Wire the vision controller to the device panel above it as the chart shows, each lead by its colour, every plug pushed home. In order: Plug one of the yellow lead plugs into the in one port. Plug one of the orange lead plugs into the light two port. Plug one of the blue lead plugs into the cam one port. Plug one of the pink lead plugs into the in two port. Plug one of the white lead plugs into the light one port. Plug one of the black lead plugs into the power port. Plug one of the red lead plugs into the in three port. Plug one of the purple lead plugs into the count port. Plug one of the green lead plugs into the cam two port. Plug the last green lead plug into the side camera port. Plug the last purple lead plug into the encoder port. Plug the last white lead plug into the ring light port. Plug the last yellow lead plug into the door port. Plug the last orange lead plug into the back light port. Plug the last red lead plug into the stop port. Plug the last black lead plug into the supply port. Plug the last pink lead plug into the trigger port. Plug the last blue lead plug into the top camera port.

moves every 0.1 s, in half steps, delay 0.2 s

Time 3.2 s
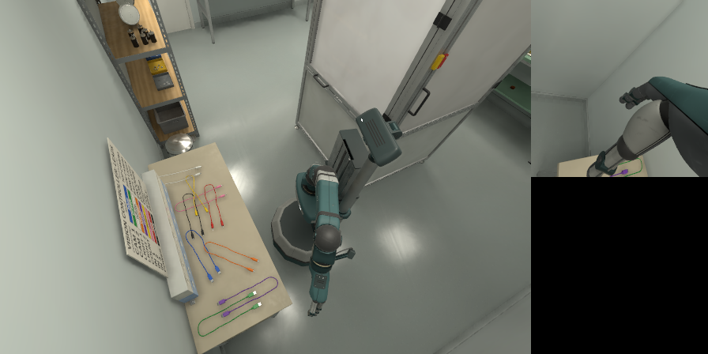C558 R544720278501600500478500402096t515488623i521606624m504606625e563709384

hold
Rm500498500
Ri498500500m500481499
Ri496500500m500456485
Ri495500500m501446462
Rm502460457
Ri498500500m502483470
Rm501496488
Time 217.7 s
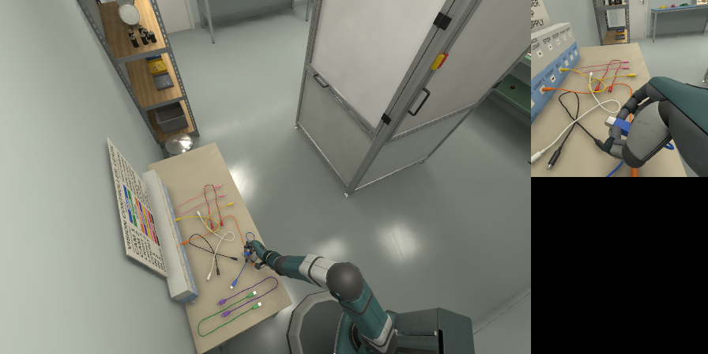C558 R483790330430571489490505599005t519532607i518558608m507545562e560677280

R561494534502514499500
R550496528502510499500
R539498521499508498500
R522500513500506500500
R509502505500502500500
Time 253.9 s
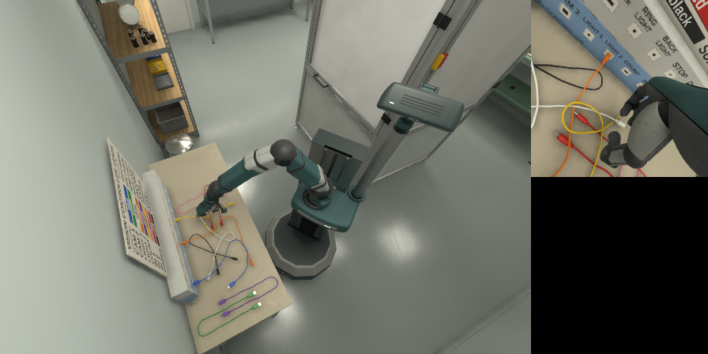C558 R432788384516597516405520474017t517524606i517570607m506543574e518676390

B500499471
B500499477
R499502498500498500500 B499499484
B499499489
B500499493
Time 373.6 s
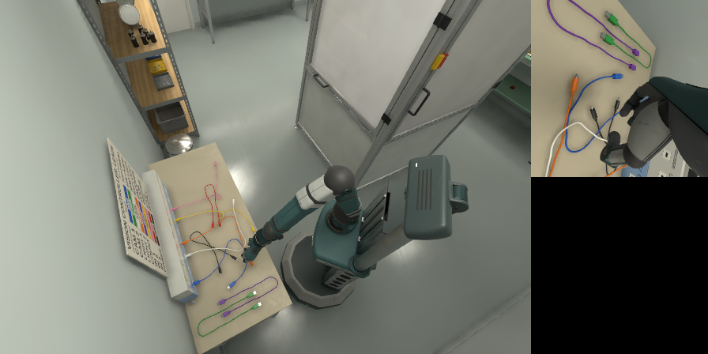C558 R481788329456579543468531410017t517524606i517569608m506543574e562667351

B500500560
B500500563
B500500566
B500500569
B500500572
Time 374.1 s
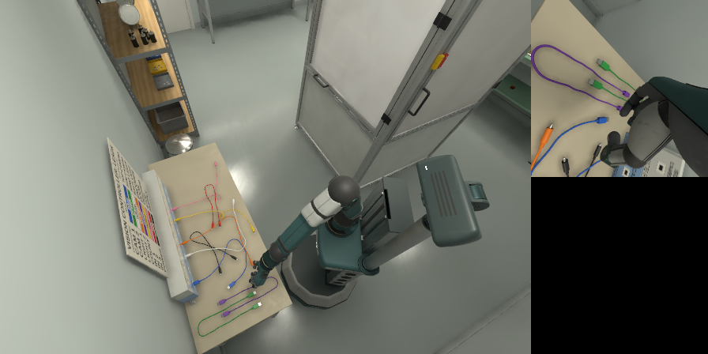C558 R491788301447579532489531406017t517524606i517569608m506543574e564667341

B500500574
B500500576
B500500578
B500500580
B500500581
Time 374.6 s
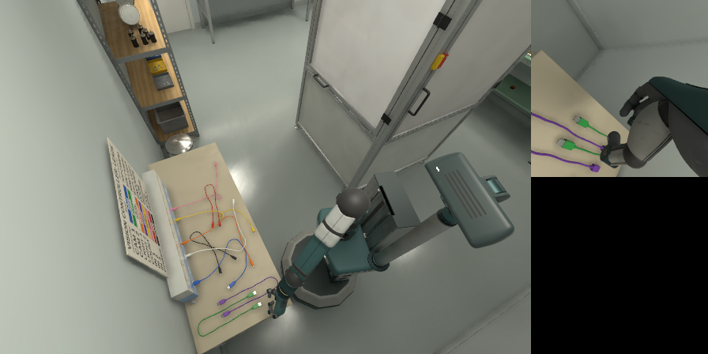C558 R510788272440579516516531406017t517524606i517569608m506543574e570667330

B500500583
B500500584
B500500587
B500500587
B500500588
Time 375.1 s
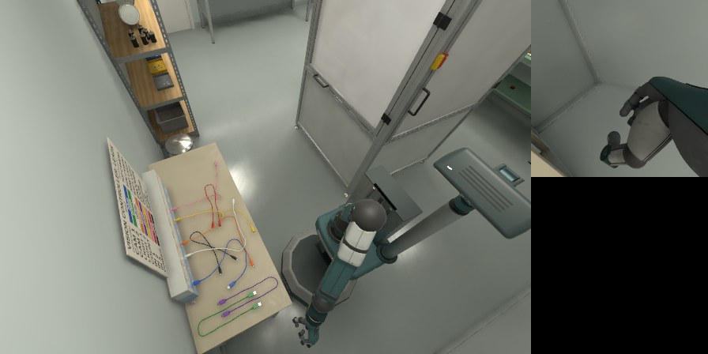C558 R541788246438579497544531416017t517524606i517569608m506543574e580667321

B500500589
B500500590
B500500588
B500500589
B500500589
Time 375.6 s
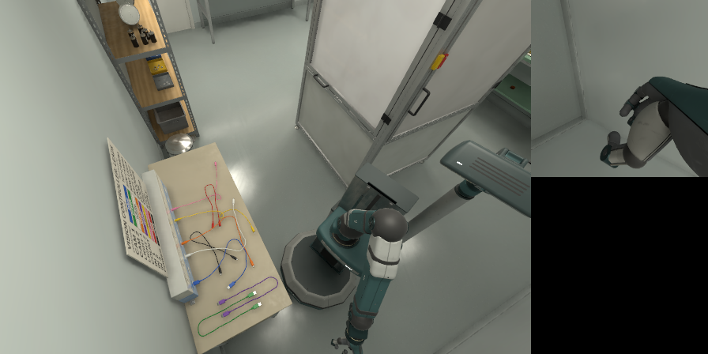C558 R581788232443579477569531435017t517524606i517569608m506543574e593667314

B500500588
B500500588
B500500588
B500500586
B500500585
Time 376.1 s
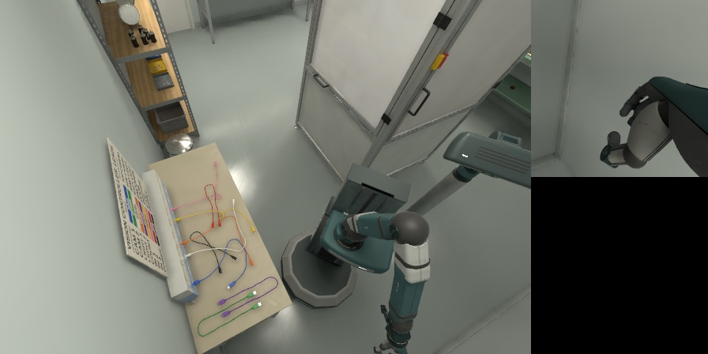C558 R623788230453579459587531461017t517524606i517569608m506543574e608667313

B500500584
B500500582
B500500580
B500500579
B500500577
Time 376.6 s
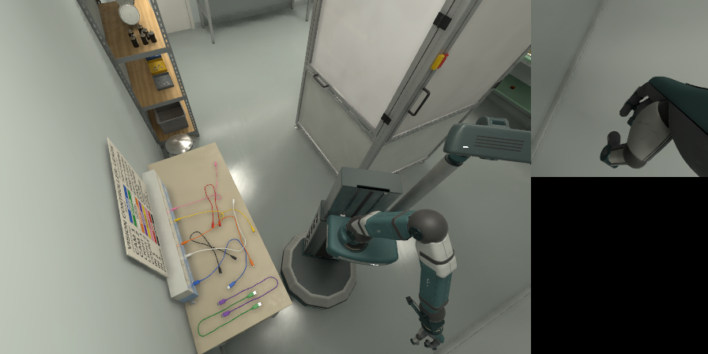C558 R661788242468579447594531489017t517524606i517569608m506543574e621667315

B500500574
B500500571
B500500569
B500500567
B500500564
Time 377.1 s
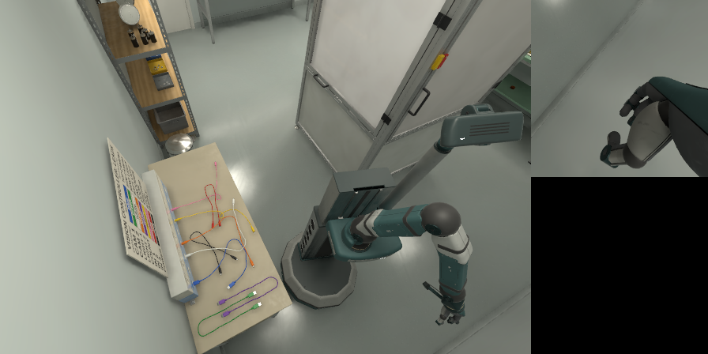C558 R690788261484579440594531515017t517524606i517569608m506543574e632667321

B500500561
B500500558
B500500554
B500500551
B500500548
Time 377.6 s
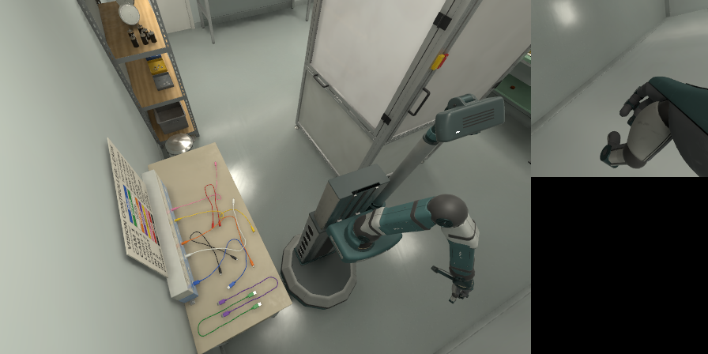C558 R709788283498579438588531536017t517524606i517569608m506543574e639667328

B500500544
B500500541
B500500537
R499500498 B500500533
B500500529
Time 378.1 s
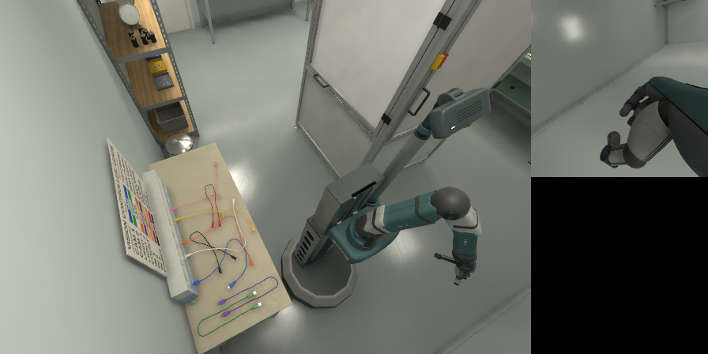C558 R720788301508579439581531550017t517524606i517569608m506543574e643667334

B500500525
B500500521
B500500517
R497500499 B500500513
B500500509
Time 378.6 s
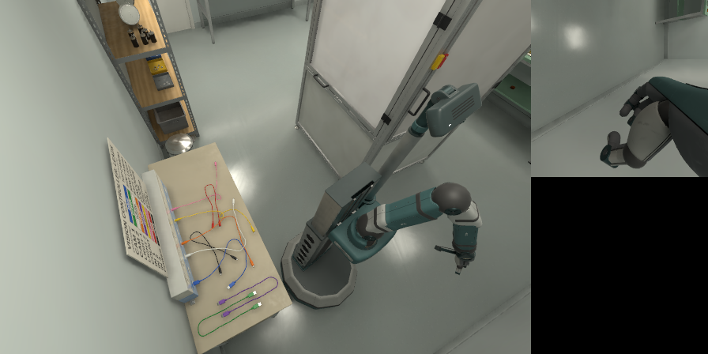C558 R725788311513579439576531557017t517524606i517569608m506543574e645667337

B500500505
B498500501
B494500500
B488500499
B480500499
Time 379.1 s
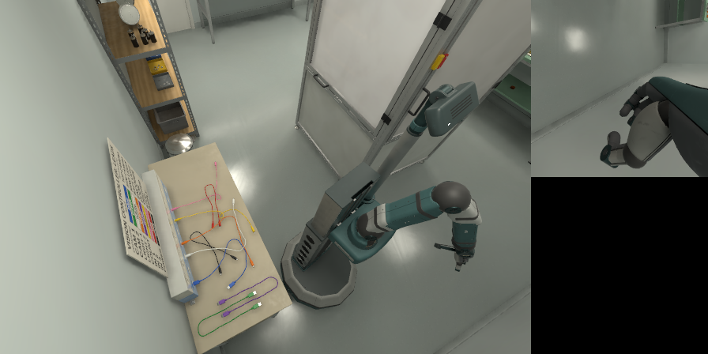C558 R725788313514579440575531558017t517524606i517569608m506543574e645667339

B473500499
B467500500
R500498500 B461500500
B455500500
B450500500
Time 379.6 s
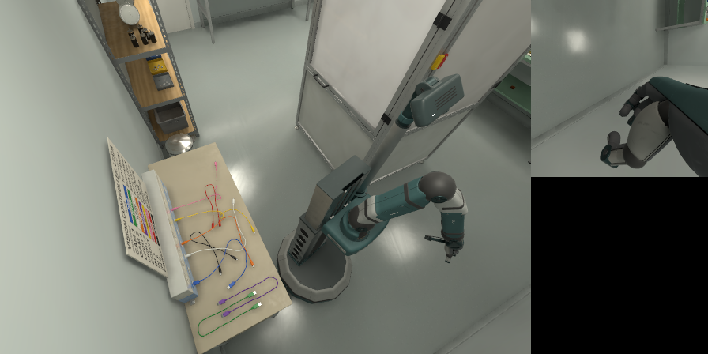C558 R715788325514579440575531558017t517524606i517569608m506543574e635667351

B446500500
B441500499
B437500499
B434500499
R500500500 B431500500
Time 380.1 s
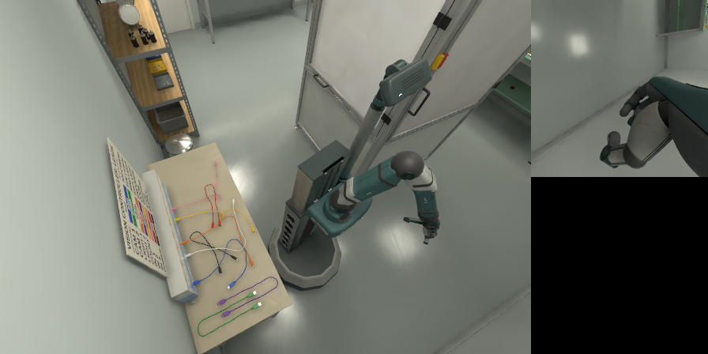C558 R696788349514578440575531558017t517524606i517569608m506543574e616667374

B429500500
B427500500
B426500499
B427500499
B427500499
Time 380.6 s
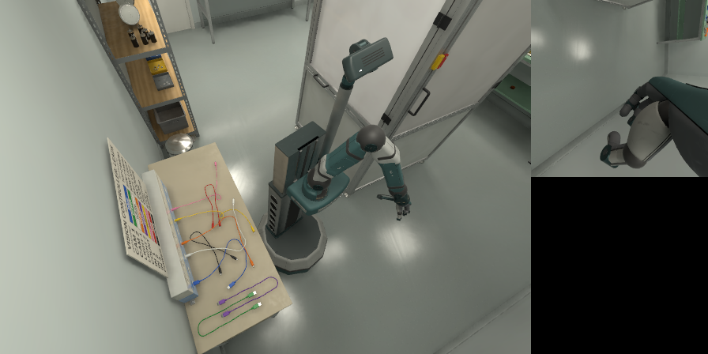C558 R672788379514578440576531558017t517524606i517569608m506543574e593667404

B427500500
B430500500
B433500500
B436500499
B439500499
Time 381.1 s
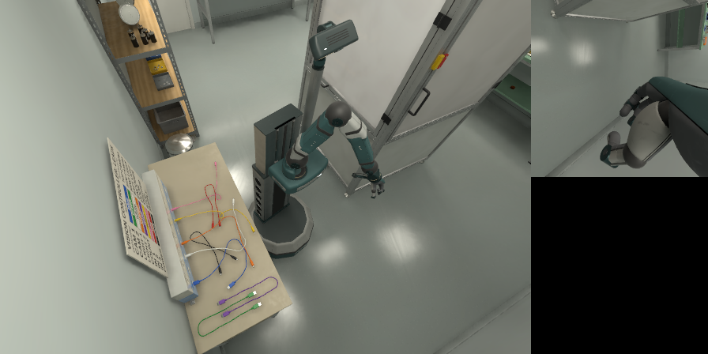C558 R648788409514578440576531558017t517524606i517569608m506543574e569667434

B443500499
B447500500
B453500500
B459500500
B465500500
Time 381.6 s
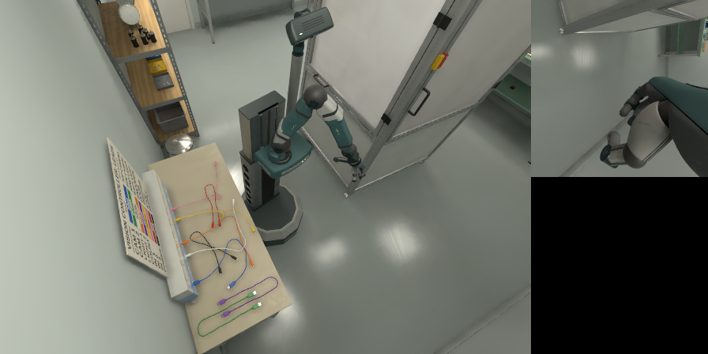C558 R630788432514578439576531557017t517524606i517569608m506543574e550667457

B471500500
B477500500
B484500500
B491500500
B497500499
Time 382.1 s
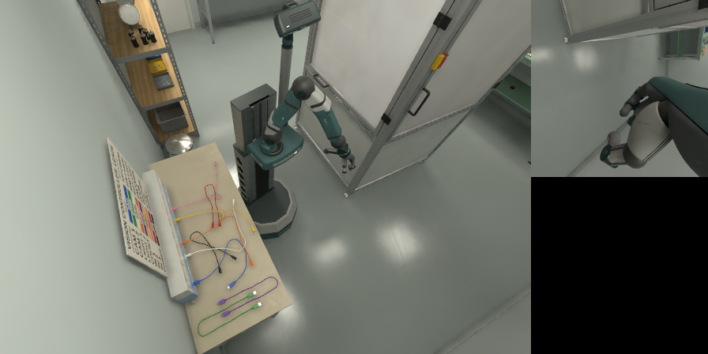C558 R621788443514578439576531557017t517524606i517569608m506543574e541667469

B500500495
B500500490
B500500483
B500500477
R499500498500502500500 B500500471
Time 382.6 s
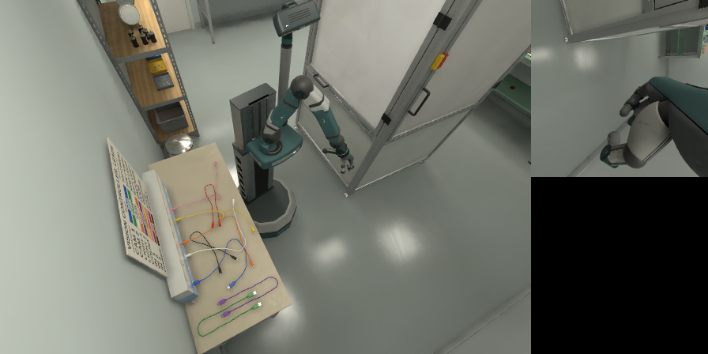C558 R619788441512578439577531555017t517524606i517569608m506543574e540667468

B500500465
B500500459
R500500500500500500500 B500500454
B500500449
B500500444
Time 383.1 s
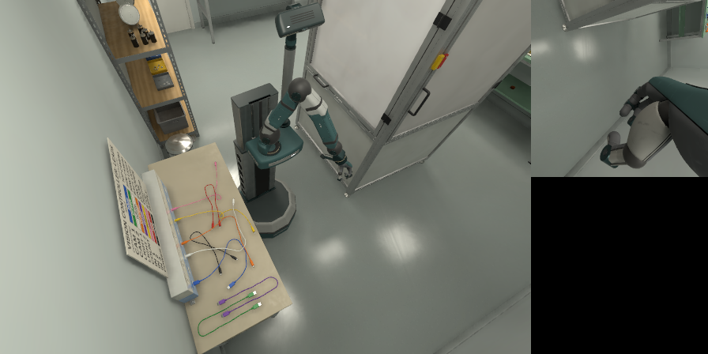C558 R611788425503579438584531544017t517524606i517569608m506543574e537667463

R499500498 B500500439
B500500435
B500500431
B500500427
B500500424
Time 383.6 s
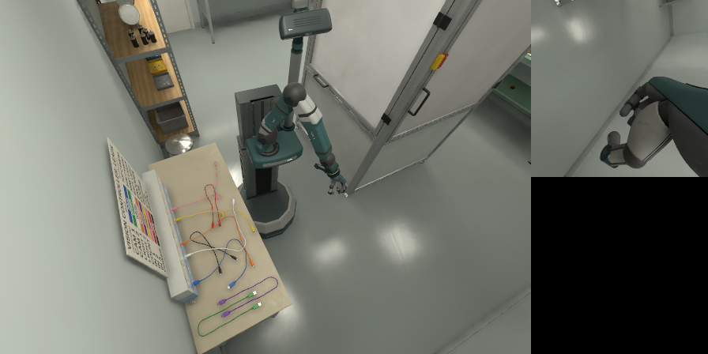C558 R594788401489579439592531523017t517524606i517569608m506543574e530667456

B500500422
B500500419
B500500417
R497500499 B500500416
B500500414
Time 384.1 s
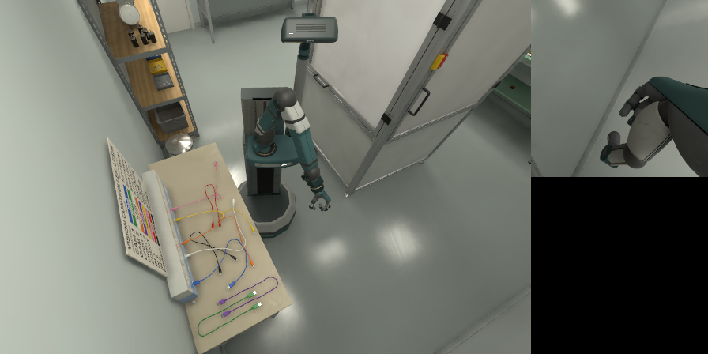C558 R564788378472579445595531495017t517524606i517569608m506543574e519667448

B500500413
B500500413
B500500414
B500500414
B500500415
